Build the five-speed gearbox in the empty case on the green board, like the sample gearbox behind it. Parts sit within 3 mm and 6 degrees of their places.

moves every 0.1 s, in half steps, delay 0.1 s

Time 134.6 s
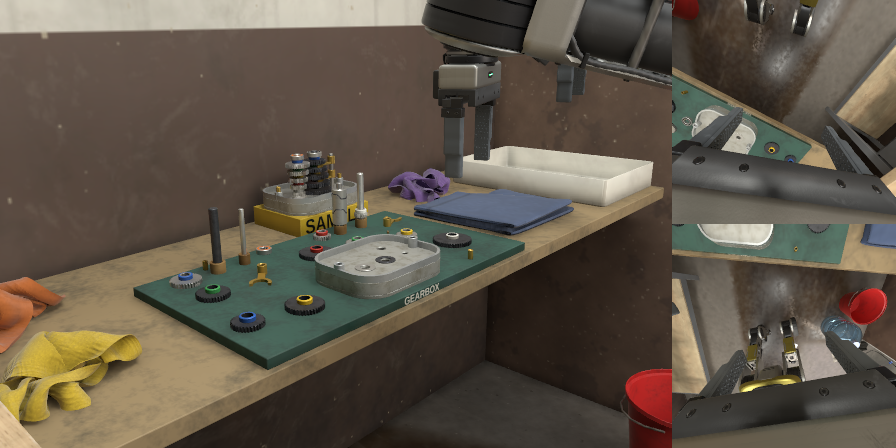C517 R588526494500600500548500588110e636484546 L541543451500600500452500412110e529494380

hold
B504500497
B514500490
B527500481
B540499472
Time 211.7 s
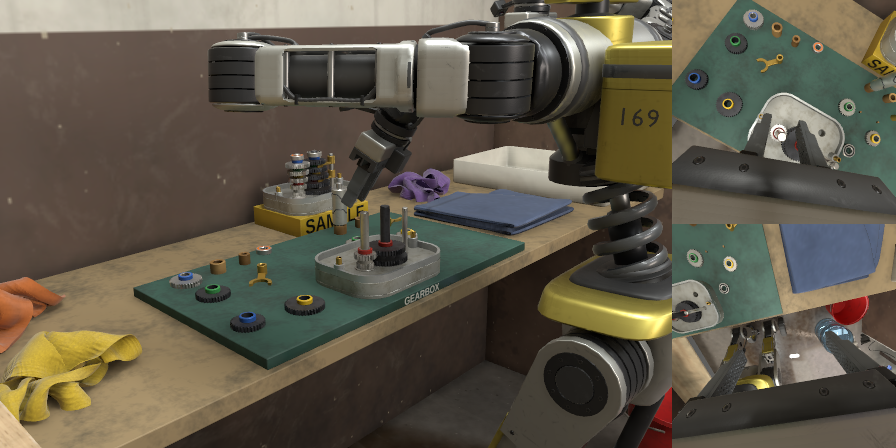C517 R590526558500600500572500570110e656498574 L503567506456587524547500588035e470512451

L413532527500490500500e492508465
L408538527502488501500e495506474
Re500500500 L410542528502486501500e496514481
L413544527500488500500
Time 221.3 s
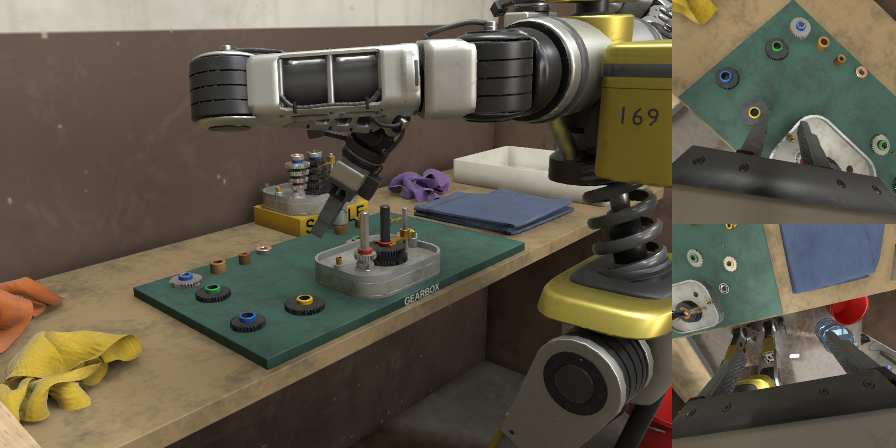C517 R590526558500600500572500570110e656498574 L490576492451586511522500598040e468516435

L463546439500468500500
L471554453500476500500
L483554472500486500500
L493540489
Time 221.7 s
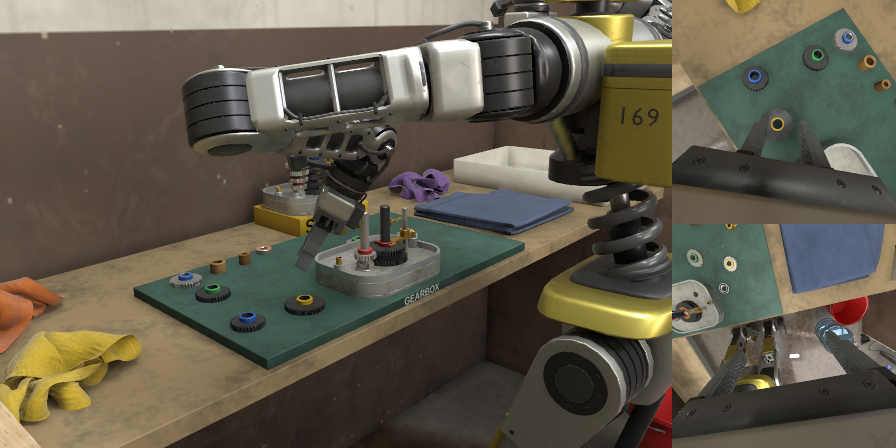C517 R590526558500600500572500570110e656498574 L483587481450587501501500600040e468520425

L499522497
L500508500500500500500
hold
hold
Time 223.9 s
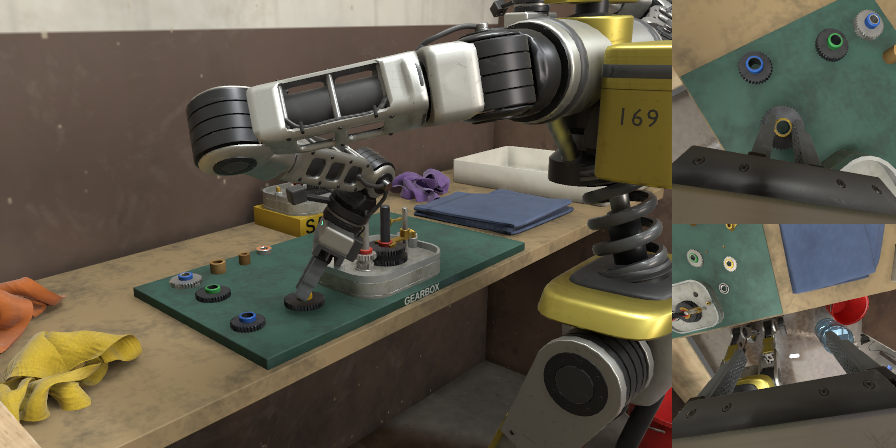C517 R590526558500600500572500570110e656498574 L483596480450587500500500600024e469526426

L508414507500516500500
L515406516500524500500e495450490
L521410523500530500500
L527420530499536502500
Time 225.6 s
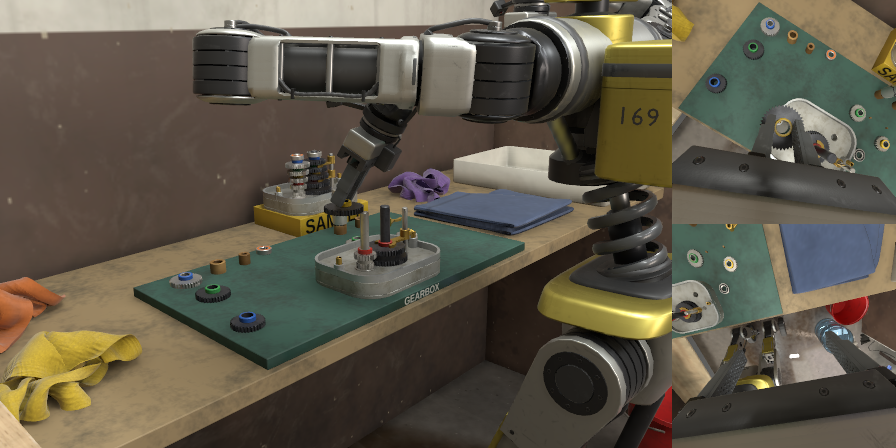C517 R590526558500600500572500570110e656498574 L501565499456587524548500588024e468509440

L560488557500536500500
L562492558500536500500
L552506548501526498500e521498557
L538514536501514498500
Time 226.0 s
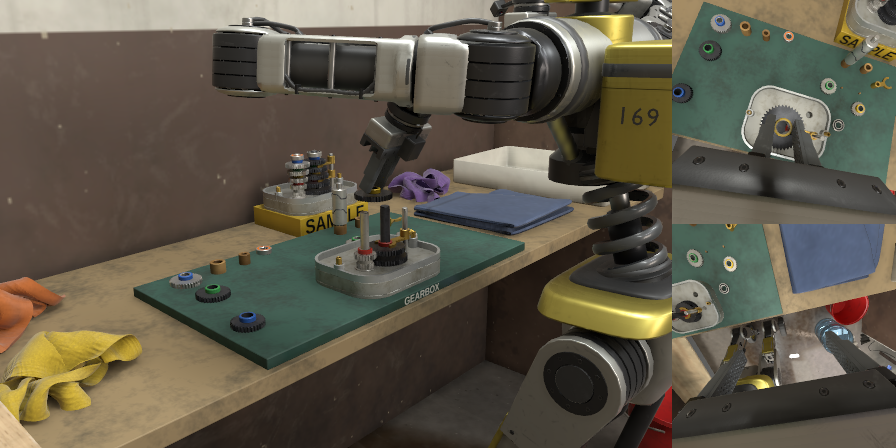C517 R590526558500600500572500570110e656498574 L514563511463587534569501572024e472508454

L520514520
L507510505
hold
hold
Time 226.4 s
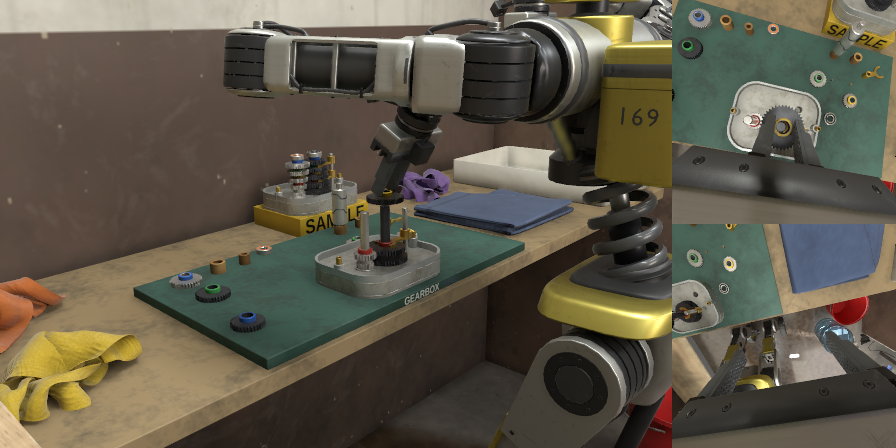C517 R590526558500600500572500570110e656498574 L518566514465587535572500570024e474509461

hold
hold
L500506500
L500516500
L502528501
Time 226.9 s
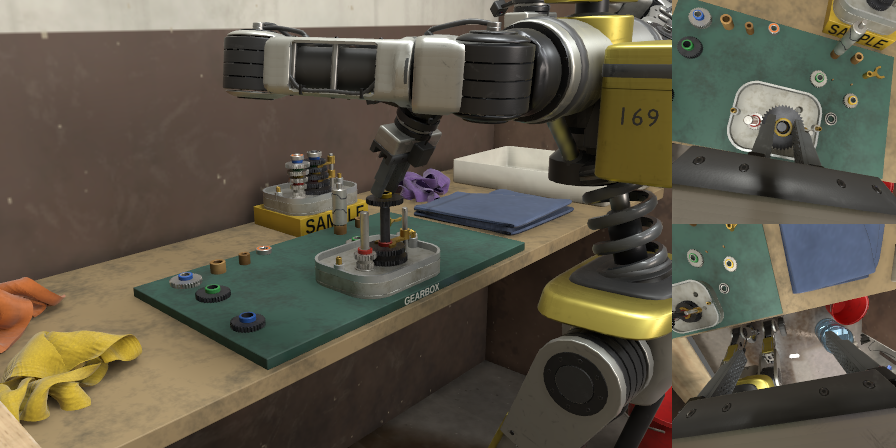C517 R590526558500600500572500570110e656498574 L517566514465587535571500570024e474509460

L502536501
L501548498
L501554498
L501546498
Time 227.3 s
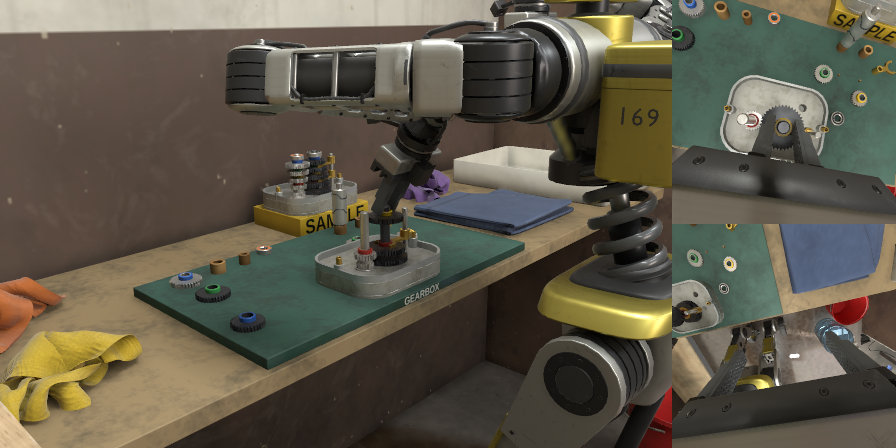C517 R590526558500600500572500570110e656498574 L518576514465587535571500570024e474514461

L500534500
L500524500
L500518500
hold
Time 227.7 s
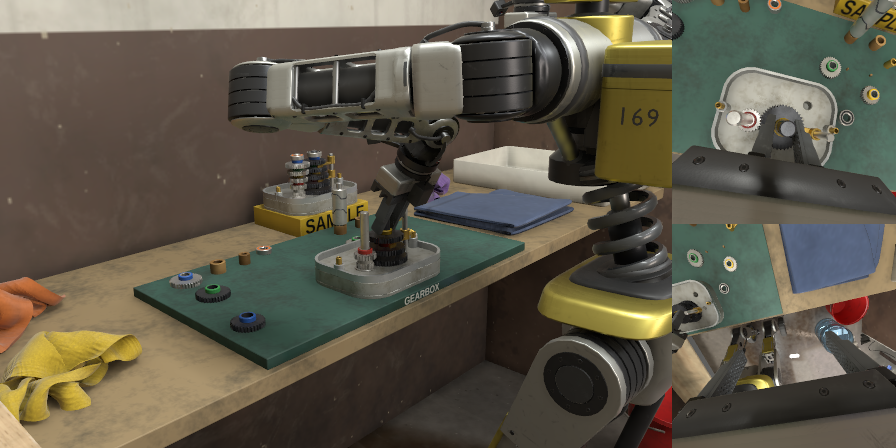C517 R590526558500600500572500570110e656498574 L518583514465587535571500570024e474520462

hold
hold
L500500500502500501510
L500500500502500501508
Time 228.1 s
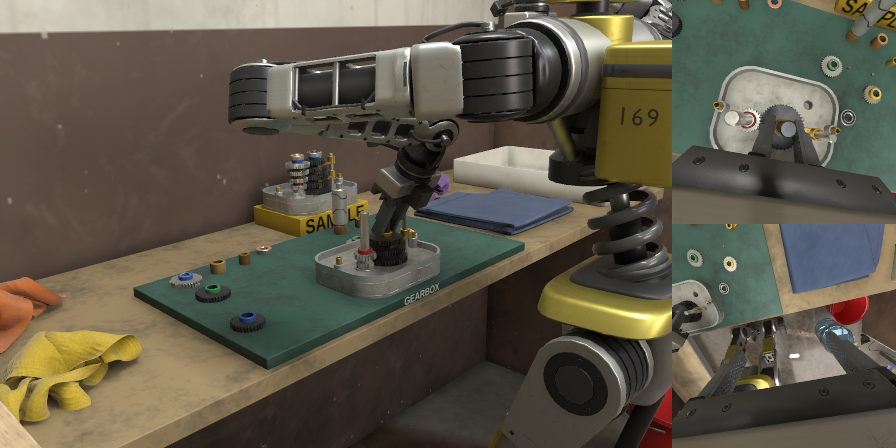C517 R590526558500600500572500570110e656498574 L518583514465587535571500570025e474520461

hold
hold
L501490498e502484505
L500472500e499476502
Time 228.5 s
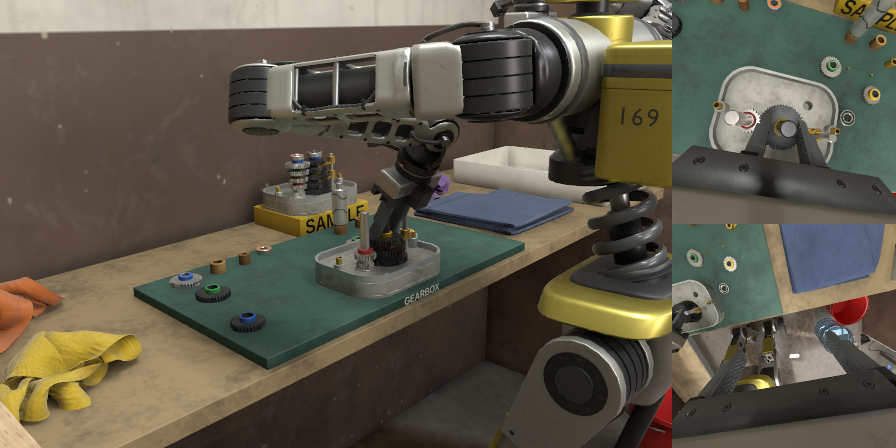C517 R590526558500600500572500570110e656498574 L517583514465587536571500570034e474521461

L502452501e498472499
L500436500e495464496
L500436504e499462497
L504448512e505466508
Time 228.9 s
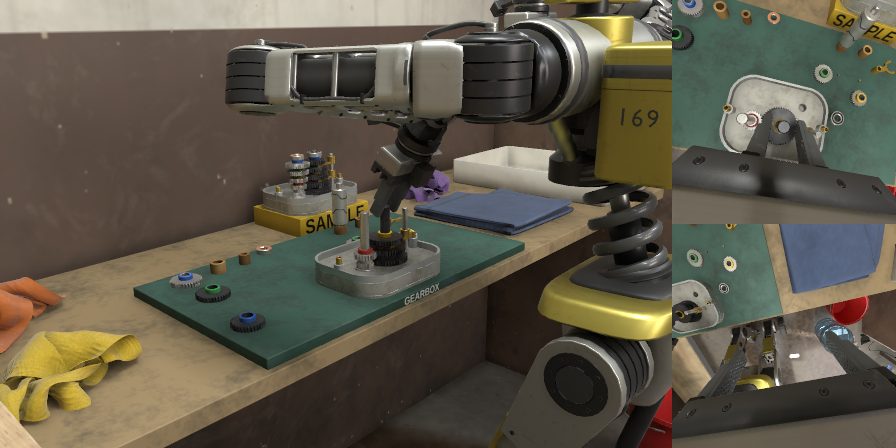C517 R590526558500600500572500570110e656498574 L518572514465586536571500570032e474514461

L509472533500500500508
L516496560
L521514581
L523526590
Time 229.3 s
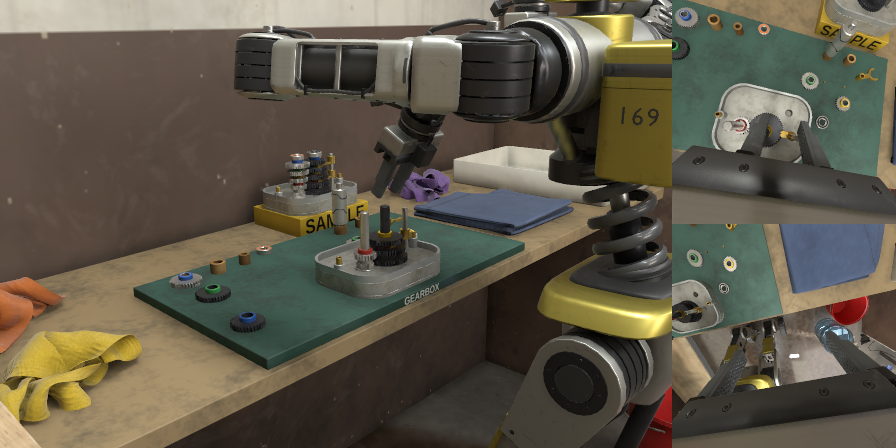C517 R590526558500600500572500570110e656498574 L520568523465587536571500570040e476510466

L525534593
L525538593
L525540593
L525542593
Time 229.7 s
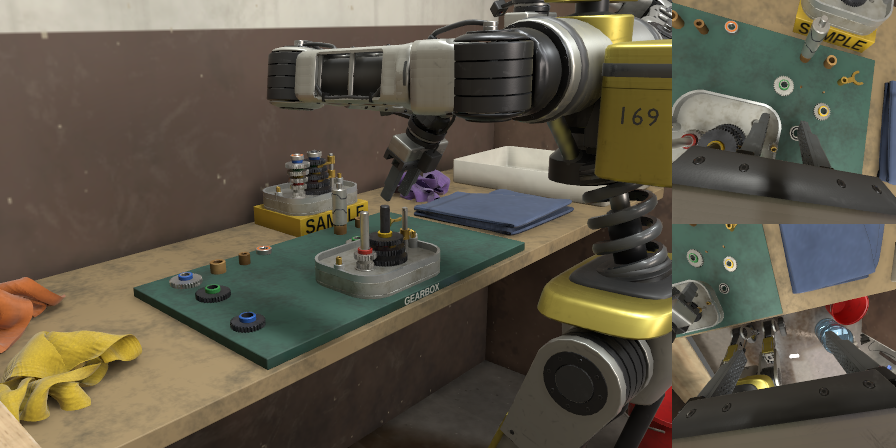C517 R590526558500600500572500570110e656498574 L525575543465587535571500570040e486515480

L524544588
L523546586
L519548574
L515546555
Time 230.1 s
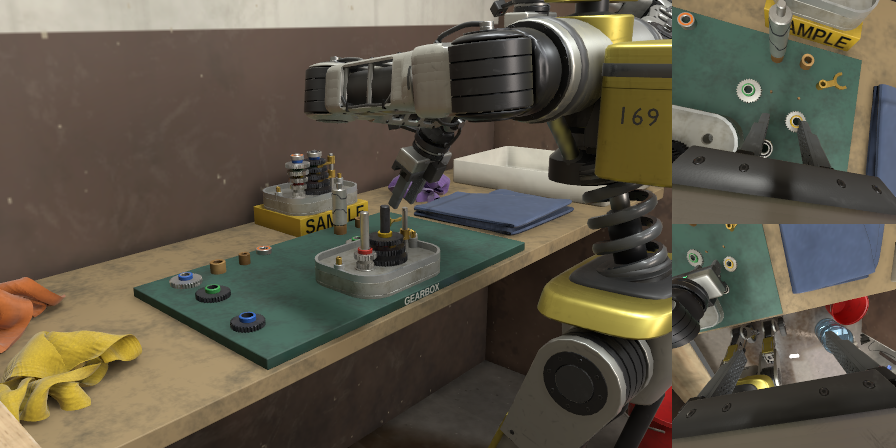C517 R590526558500600500572500570110e656498574 L530584561465587535571500570040e498521491

L509534533
L503520516
L499510504
L500504500
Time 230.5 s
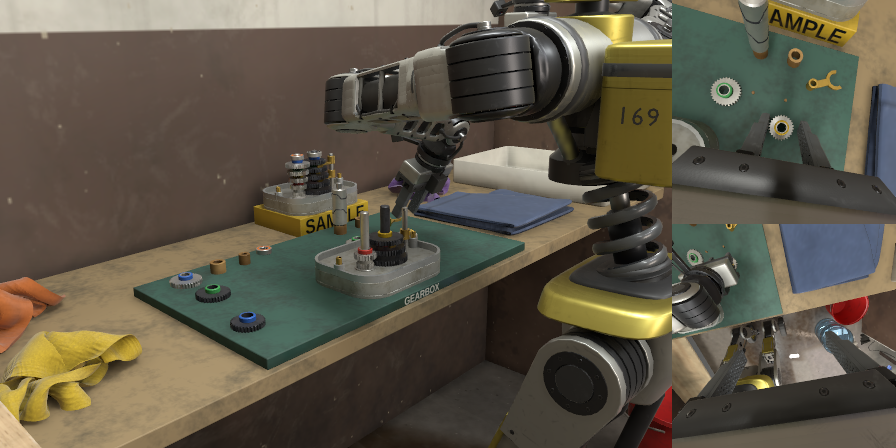C517 R590526558500600500572500570110e656498574 L532591567465587536571500570040e505526495

hold
hold
L500514500
L500526500
L502536501
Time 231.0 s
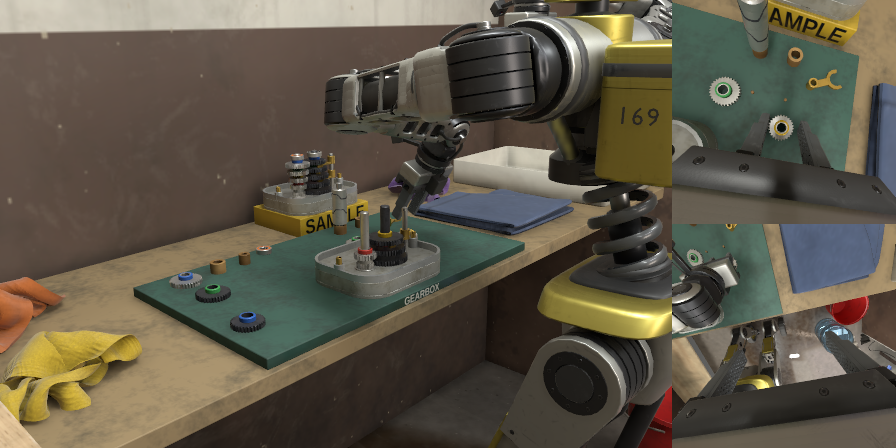C517 R590526558500600500572500570110e656498574 L532592567465587536571500570040e505527495

L502536501
L502528501
L500516500
L500506500
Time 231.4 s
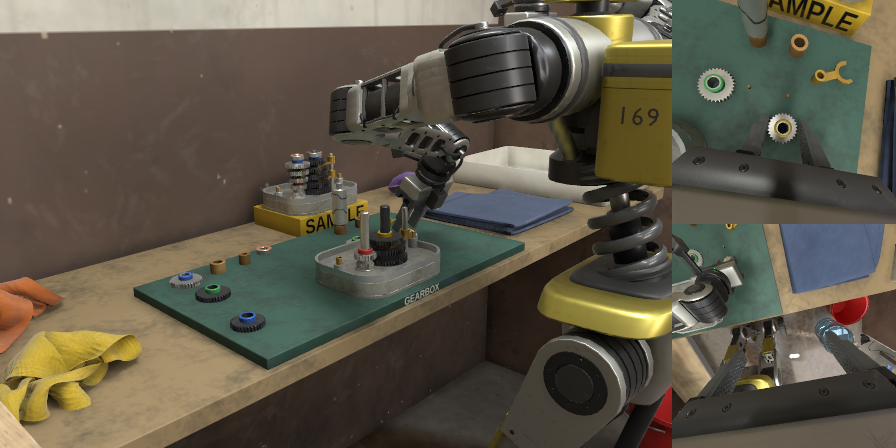C517 R590526558500600500572500570110e656498574 L532599568465587536571500570040e507531495

hold
hold
L500500500500502500460
hold
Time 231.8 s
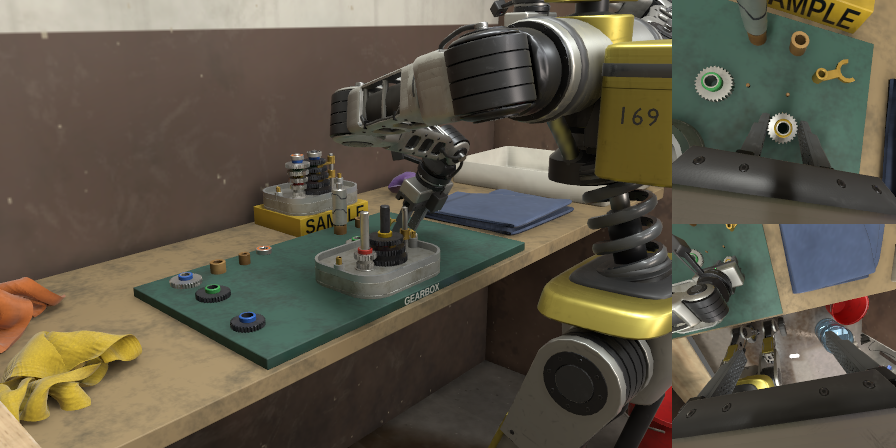C517 R590526558500600500572500570110e656498574 L532600568465587536571500570040e507531495

hold
hold
L500492500e500488504
L499476497
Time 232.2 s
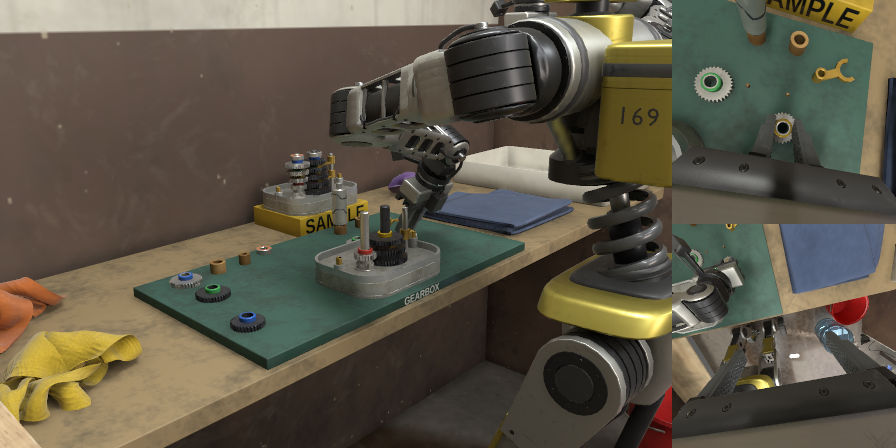C517 R590526558500600500572500570110e656498574 L532600568465587536572500569024e507531495

L496456488500498500500
L489440472
L483430455500494500500
L475432437499492502500
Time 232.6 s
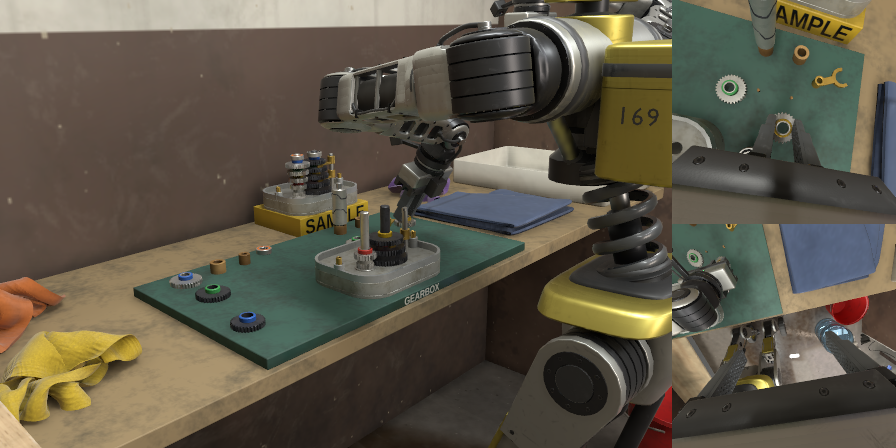C517 R590526558500600500572500570110e656498574 L531590564465586536571500570024e503526494

L471438425497488501500
L467444417498486499500
L466448414500484500500
L465452412500484500500
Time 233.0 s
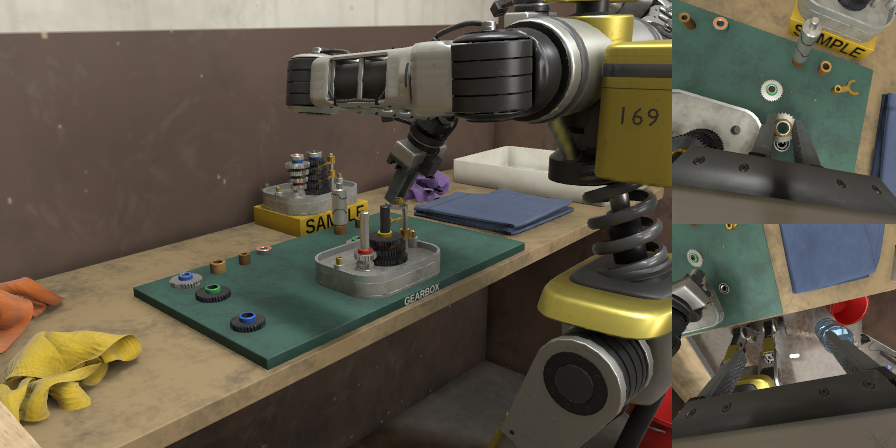C517 R590526558500600500572500570110e656498574 L525577548462587533565500576024e492518486

L465454412498484499500
L463456411497484501500e459472446
L464460409499484502500e460472442
L465464407500484500500e462474436
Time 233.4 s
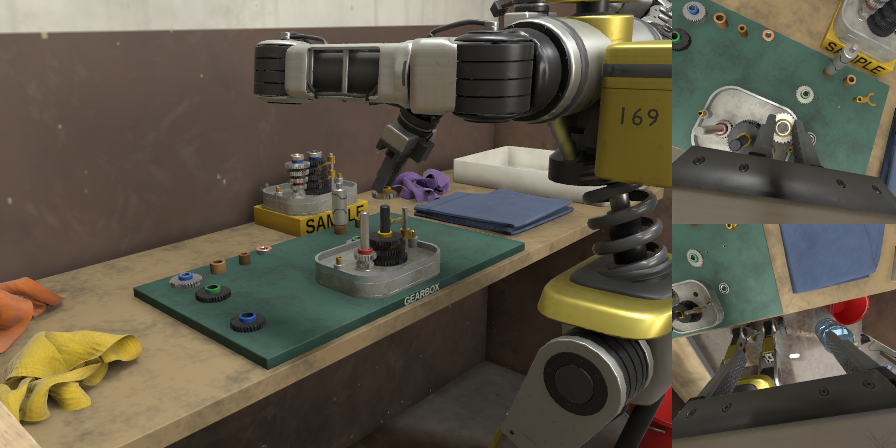C517 R590526558500600500572500570110e656498574 L517567529458586528556500583024e482512475

L465470407498486499500e462468430
L464480409498490499500e470458427
L470498422497494501500
L479516447
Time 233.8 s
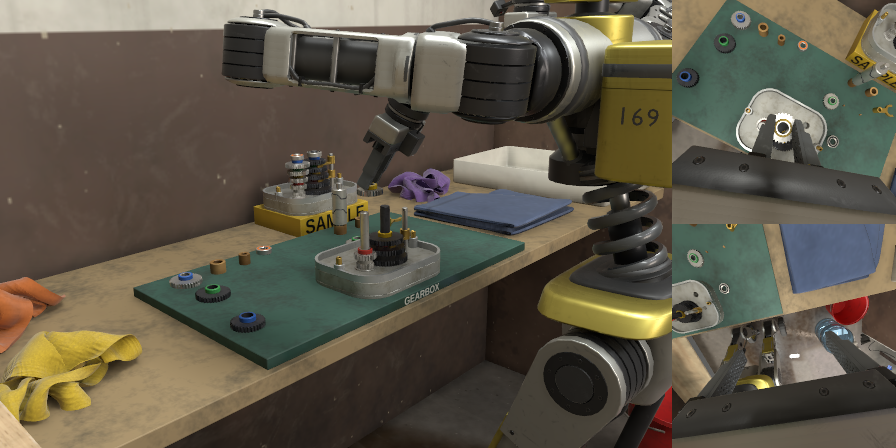C517 R590526558500600500572500570110e656498574 L510562510456587525549500587024e474505460

L488524474500498500500
L497518490
hold
L500502500
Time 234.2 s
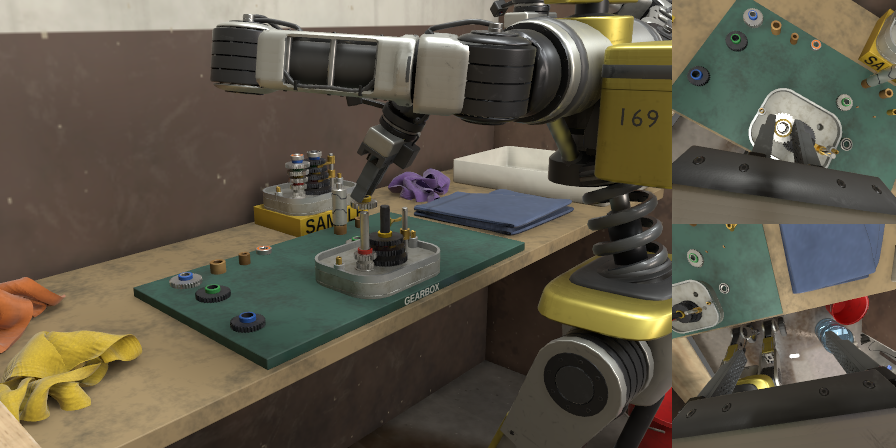C517 R590526558500600500572500570110e656498574 L508565505456586524548500588024e471507454

hold
hold
hold
L502506501
L502516501
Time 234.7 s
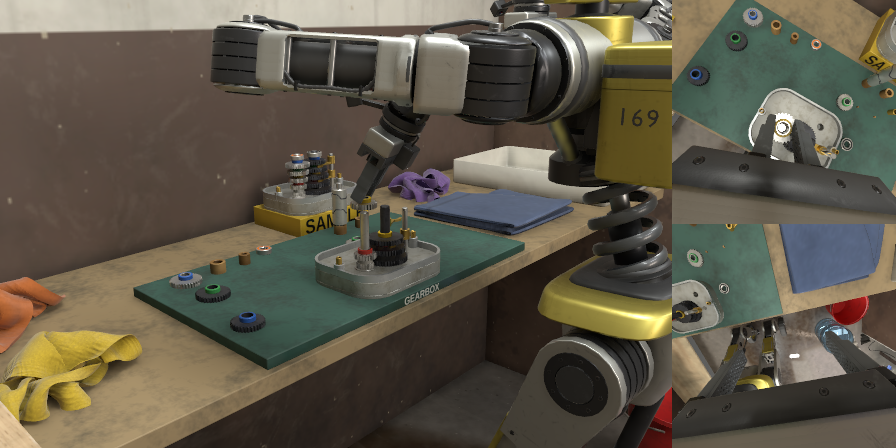C517 R590526558500600500572500570110e656498574 L508566505456586524548500588024e471507454

L500528500
L500536500
L500548500
L500556500
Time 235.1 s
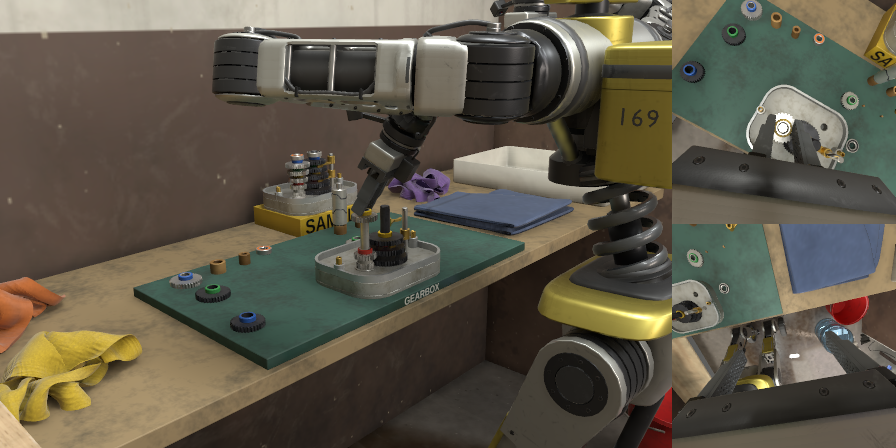C517 R590526558500600500572500570110e656498574 L508572505456587524548500588024e472510455

L500548500
L500534500e502514505
L500524500
L500518500
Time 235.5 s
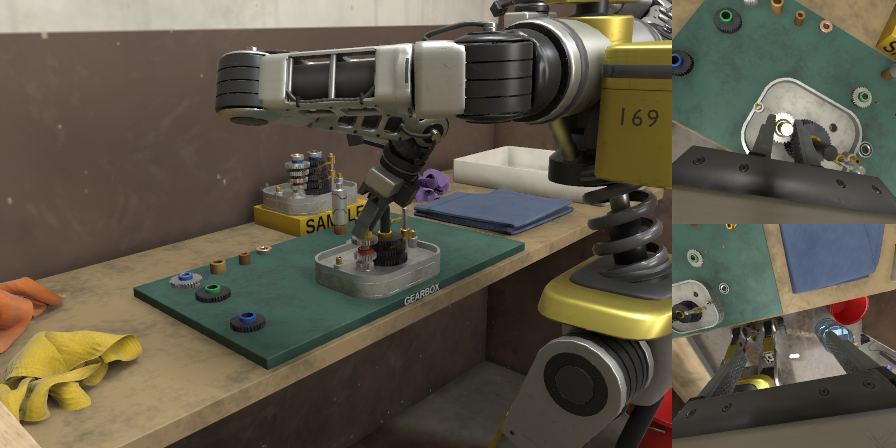C517 R590526558500600500572500570110e656498574 L508581505456586524548500588024e472516456

L500510500
hold
hold
L500500500500500500510
L500500500500500500508
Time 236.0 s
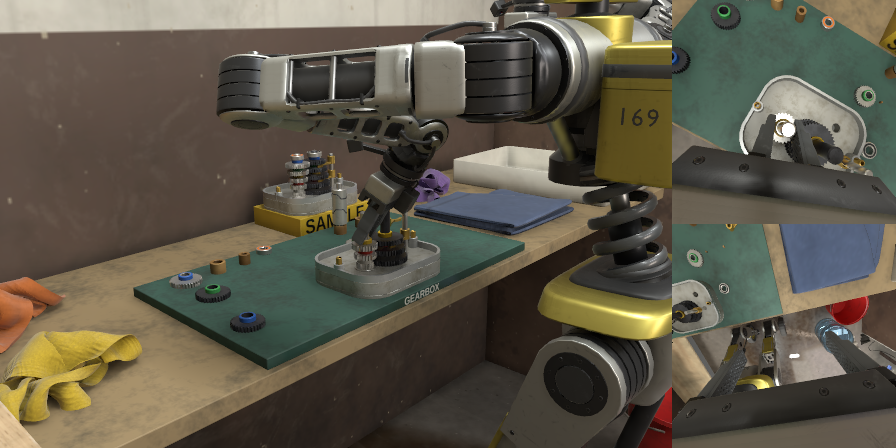C517 R590526558500600500572500570110e656498574 L508584505456587524548500588024e472517456

hold
hold
L500496500
L500480500
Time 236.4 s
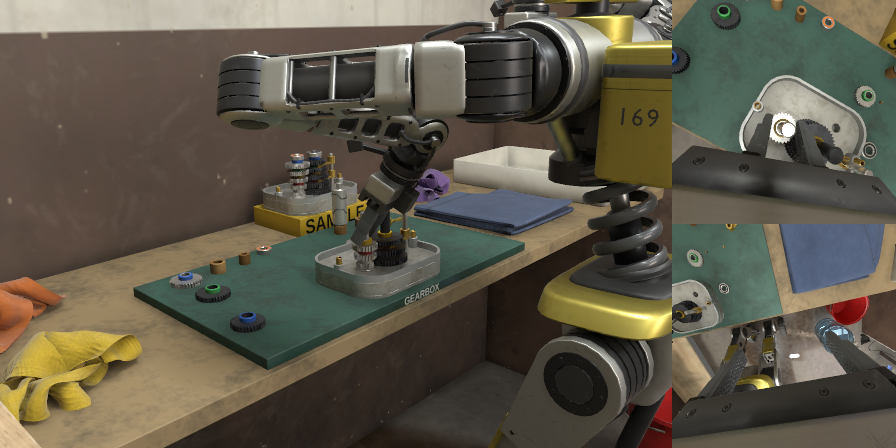C517 R590526558500600500572500570110e656498574 L508584505456587524548500588032e472518456

L500458500
L500438500
L498428499
L486442497
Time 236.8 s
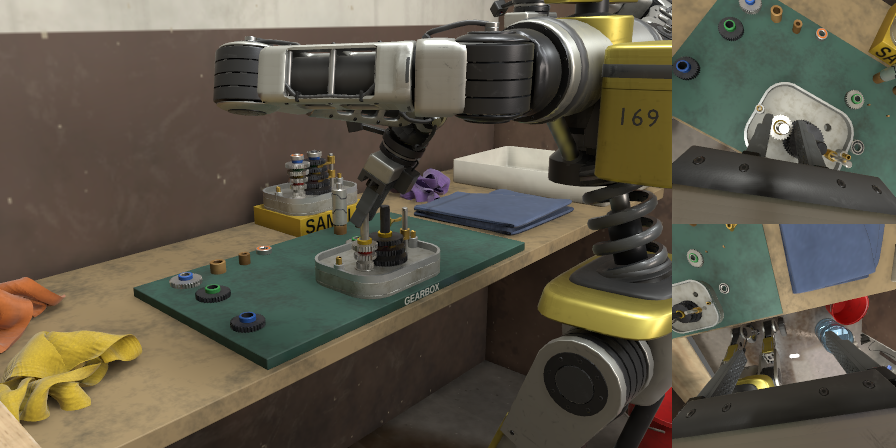C517 R590526558500600500572500570110e656498574 L508574505456587524548500588032e472513455

L466464494500502500508e491470456
L435492490500504500500e485484426
L411510487500508500500
L397522484500512500500
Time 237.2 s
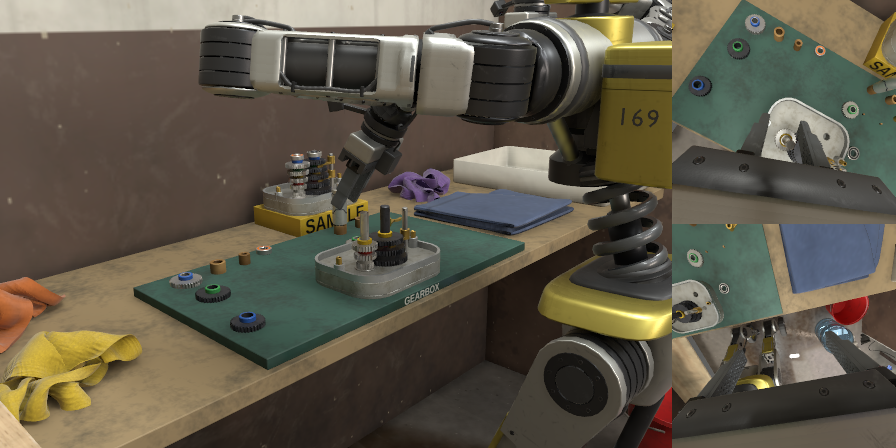C517 R590526559500600500572500570110e656498574 L498568504457587525550500587040e469507445

L396530482500516500500
L395534484500518500500
L397536484500520500500
L397536484499520502500
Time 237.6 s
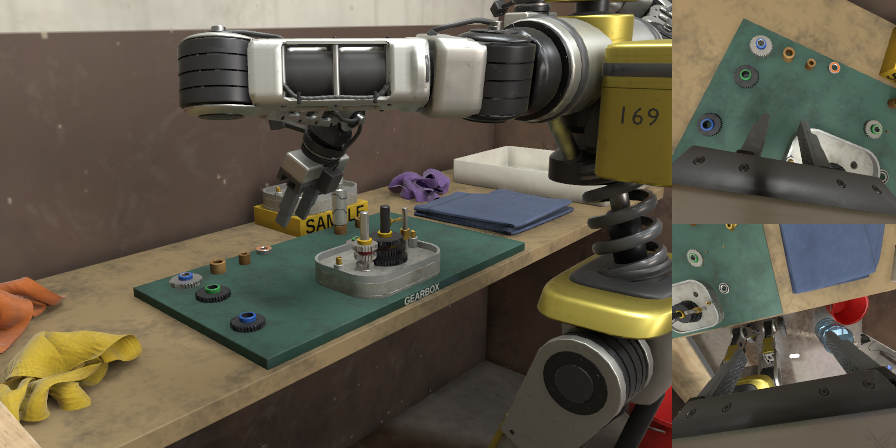C517 R590526558500600500572500570110e656498574 L476574500460587530560500580040e468510422

L399538483499518502500
L401542484500516500500e510506463
L405544485500514500500e504504478
L421544487
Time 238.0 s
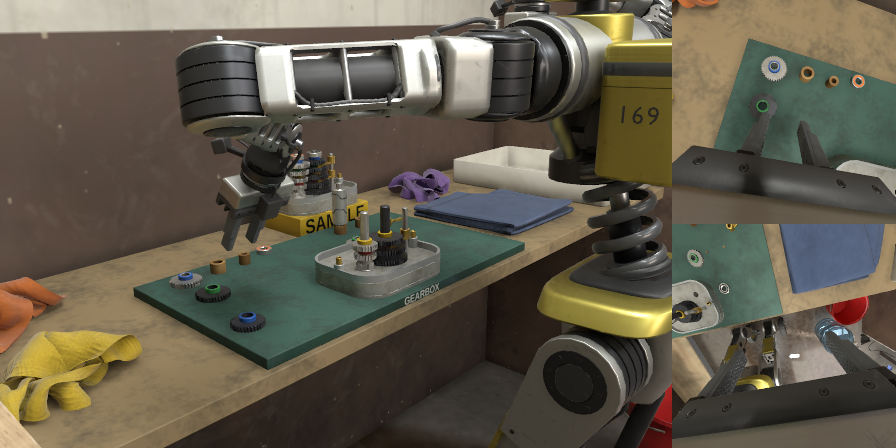C517 R590526558500600500572500570110e656498574 L454583497464587534569500572040e471513410

L442540491500504500500
L470528495
L490516498
L500506500
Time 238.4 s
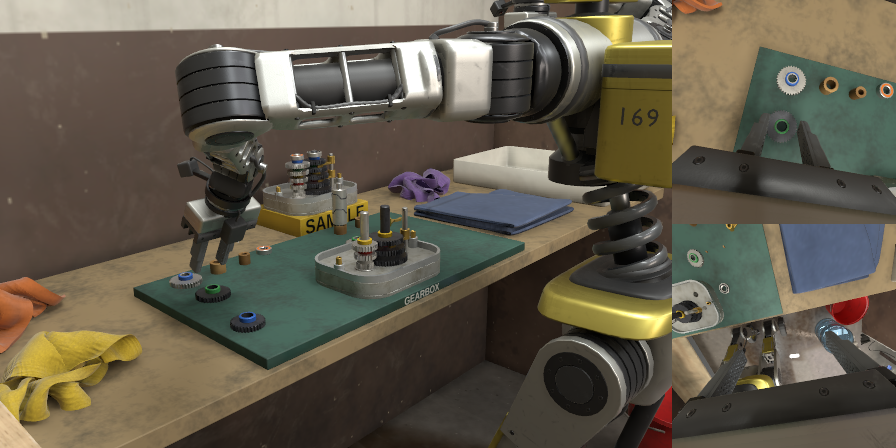C517 R590526558500600500572500570110e656498574 L444590495466587535572500570040e471515409

L500502500
hold
hold
L501514503
L501528503
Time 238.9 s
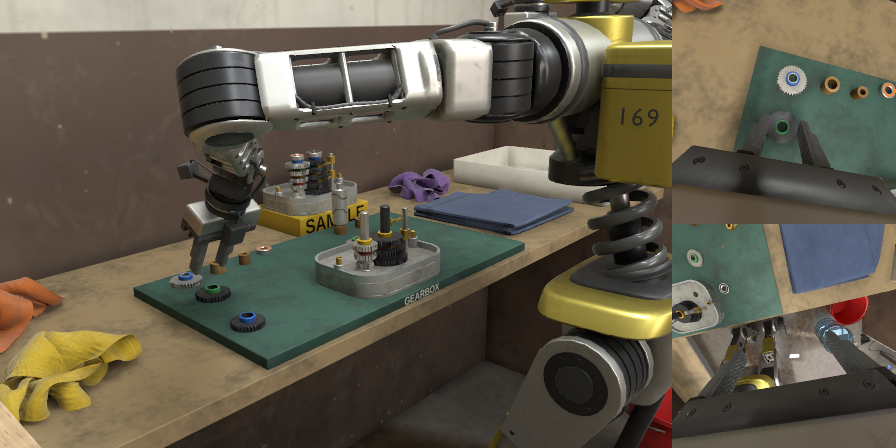C517 R590526558500600500572500570110e656498574 L444591495465587535571500570040e471515409

L501536503
L500538500
L502528501
L500518500
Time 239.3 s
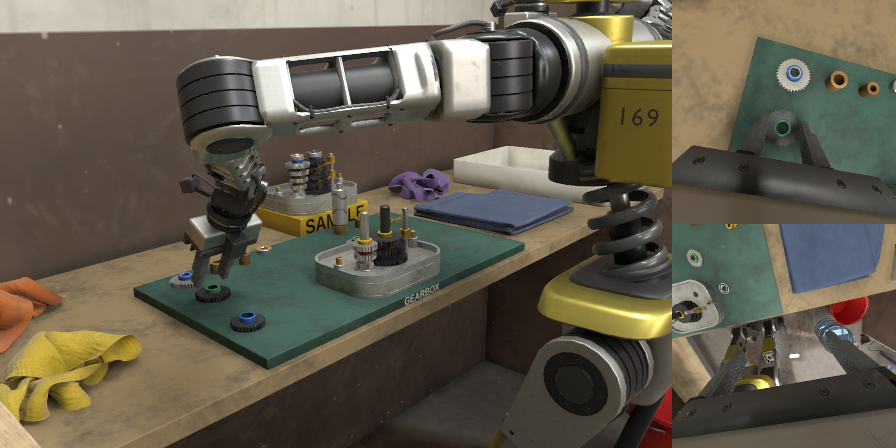C517 R590526558500600500572500570110e656498574 L444597495465587535571500570040e471518412

hold
hold
hold
L500500500502502501460
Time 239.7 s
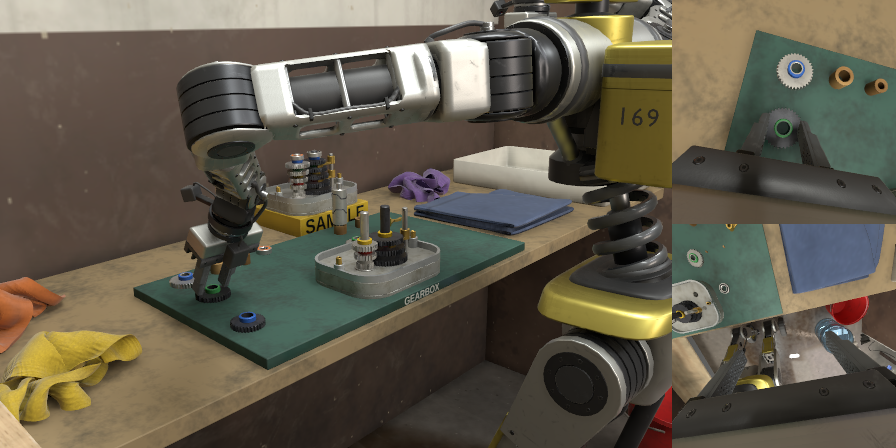C517 R590526558500600500572500570110e656498574 L444600495465587535571500570040e470519412

hold
L500500500500500500500
hold
L502490501
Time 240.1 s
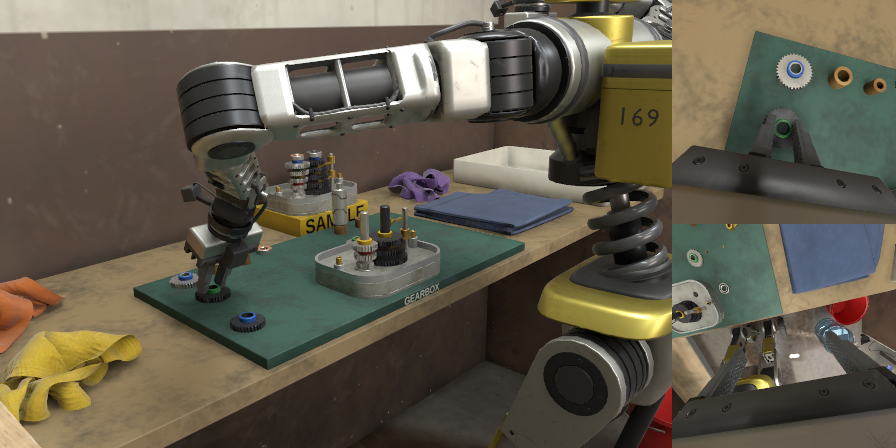C517 R590526558500600500572500570110e656498574 L444600496465587536572500570024e470519412

L502474501
L514452503e501478492
L535434509
L558428516
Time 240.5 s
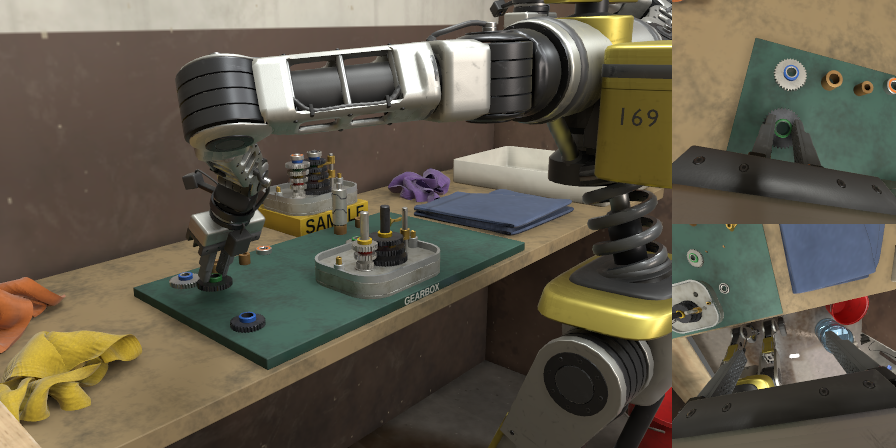C517 R590526558500600500572500570110e656498574 L446593496465587536572500570024e471517411

L578432521
L590440523
L595446525
L597450526
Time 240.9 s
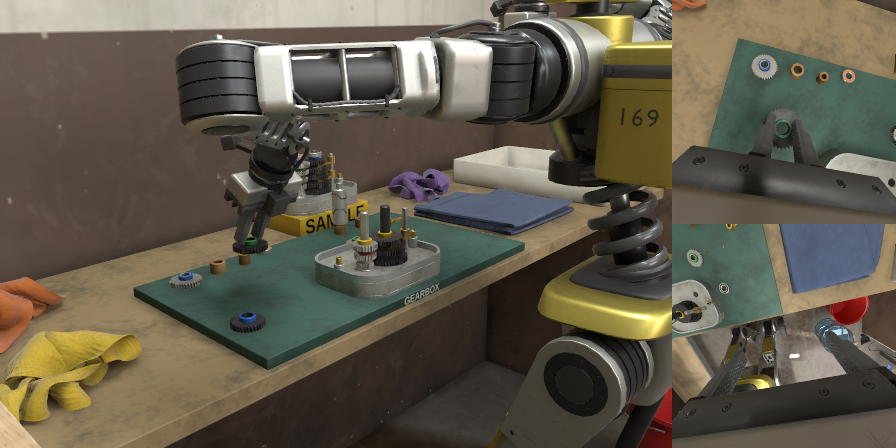C517 R590526558500600500572500570110e656498574 L463579500465587536572500570024e471513411

L597454526e491478558
L599456527e491476569
L601460526e494476579
L601462526e499474592
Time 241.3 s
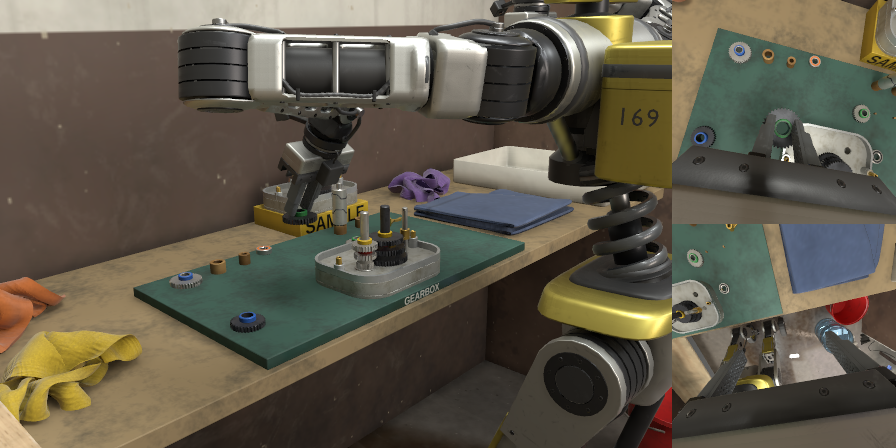C517 R590526558500600500572500570110e656498574 L484569506465587536572500570024e468509422

L601464526
L603470526
L603480526500500500500
L590496523
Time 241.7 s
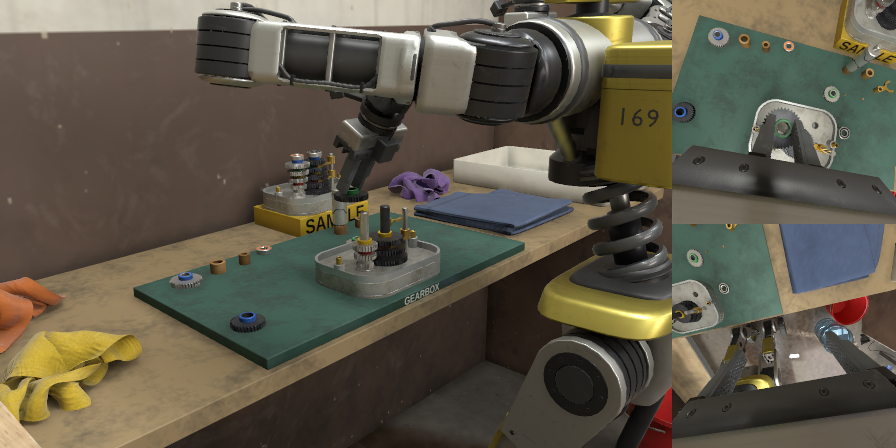C517 R590526558500600500572500570110e656498574 L506563511465587536572500570024e469504443

L564516518
L535522509
L514516503
L502508501
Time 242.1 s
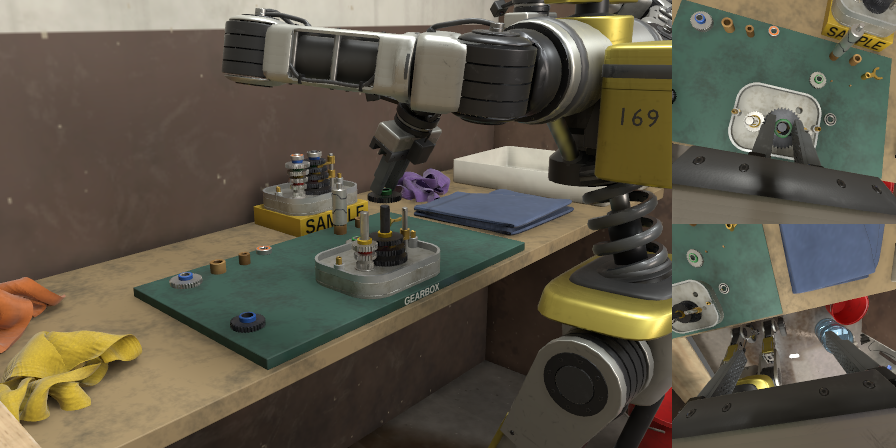C517 R590526558500600500572500570110e656498574 L517565514465587536572500570024e474505460

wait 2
L500498500
hold
L500504500
L500514500e499502502
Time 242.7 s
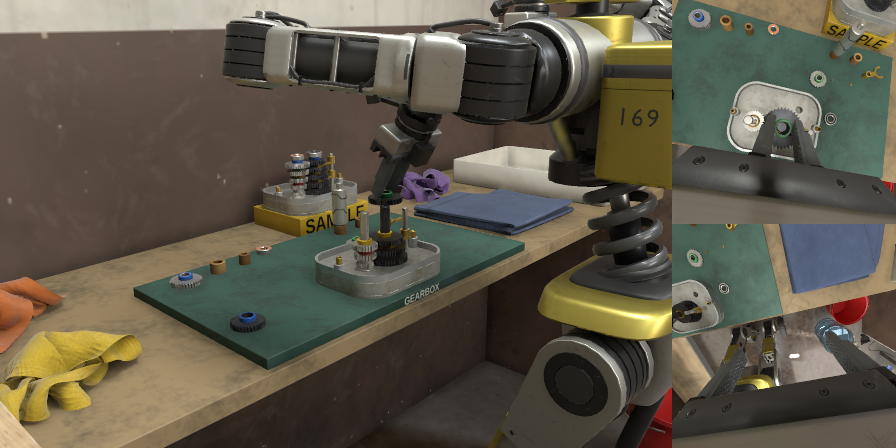C517 R590526558500600500572500570110e656498574 L518566514465587536572500570024e474506461

L500526500e500512504
L500536500e503518508
L500544500
L500540500
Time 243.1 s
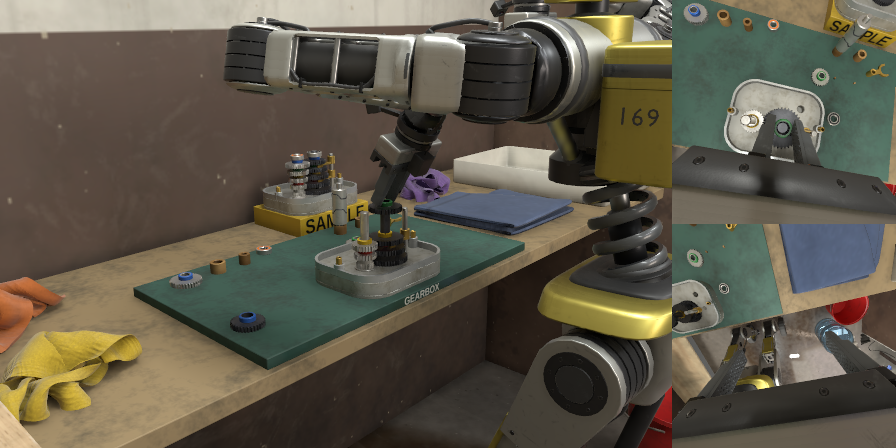C517 R590526558500600500572500570110e656498574 L517571514465587536572500570024e474508462

L503532499
L501524498
L500516500
L500508500
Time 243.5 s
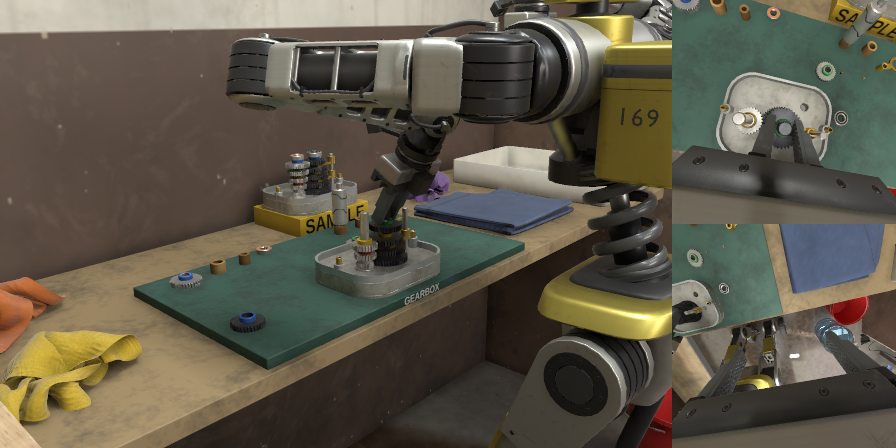C517 R590526558500600500572500570110e656498574 L518578514465586536572500570024e475513463

hold
hold
L500500500500500500510
L500500500500500500508
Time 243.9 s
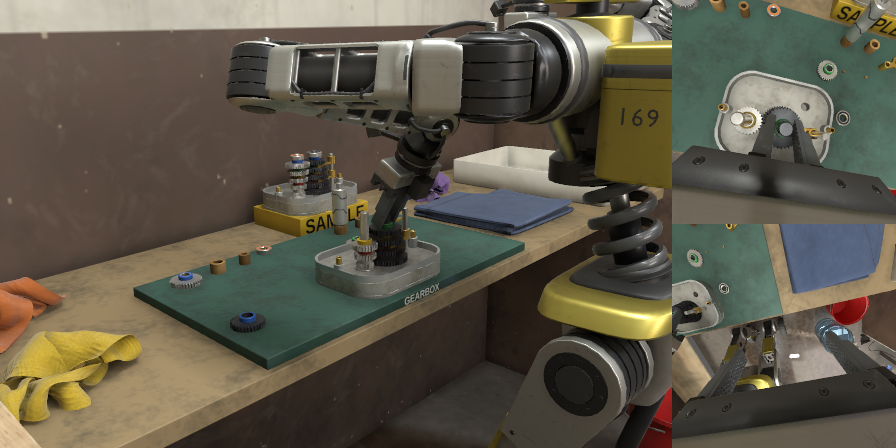C517 R590526558500600500572500570110e656498574 L517580514465587536572500570024e475513463

hold
hold
L500488500
L500468500
